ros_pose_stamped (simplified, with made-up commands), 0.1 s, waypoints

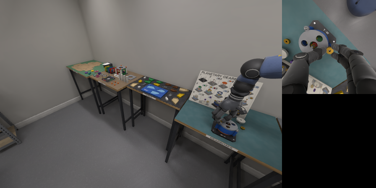R 491 -624 98, 0 1 -100, 16 99 1, 13, tips 0 -19 177, 15 16 178, -15 17 177. Base. Camera 140 -25 614, 82 -15 -56, -18 -98 -1
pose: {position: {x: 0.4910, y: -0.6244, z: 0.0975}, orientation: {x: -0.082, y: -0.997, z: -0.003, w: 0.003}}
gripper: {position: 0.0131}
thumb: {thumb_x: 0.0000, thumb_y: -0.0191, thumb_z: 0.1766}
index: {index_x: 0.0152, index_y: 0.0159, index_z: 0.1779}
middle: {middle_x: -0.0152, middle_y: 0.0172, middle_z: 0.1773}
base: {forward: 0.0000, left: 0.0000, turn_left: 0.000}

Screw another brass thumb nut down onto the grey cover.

pose: {position: {x: 0.4898, y: -0.6223, z: 0.0980}, orientation: {x: -0.454, y: -0.891, z: -0.006, w: 0.007}}
gripper: {position: 0.0001}
thumb: {thumb_x: 0.0000, thumb_y: -0.0136, thumb_z: 0.1747}
index: {index_x: 0.0152, index_y: 0.0118, index_z: 0.1760}
middle: {middle_x: -0.0152, middle_y: 0.0131, middle_z: 0.1759}
base: {forward: -0.0001, left: -0.0001, turn_left: -0.001}
